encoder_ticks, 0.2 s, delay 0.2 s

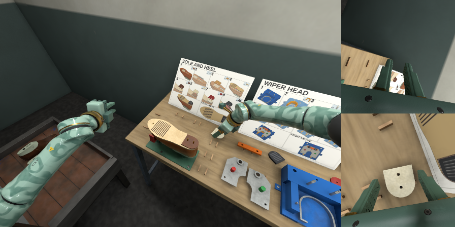R joints 80 37 -112 65 -91 45 -35, 573 -258 833, 21 25 -95, 74 -67 -1, 72. L joints 18 37 -23 119 24 -65 144, 556 251 1024, 91 -8 -41, 40 -5 91, 22. Torso joints 386. Base. Head 0 46. Camera 131 0 1424, 70 0 -72, 0 -100 0
2959,2466,771,2792,1017,2565,1645,72,2256,2473,1785,3407,2318,1313,3690,22,386,0,0,2048,2047,2569

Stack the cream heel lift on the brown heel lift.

2941,2454,776,2770,1020,2550,1640,72,2256,2473,1785,3407,2317,1314,3690,22,386,0,0,2048,2046,2569
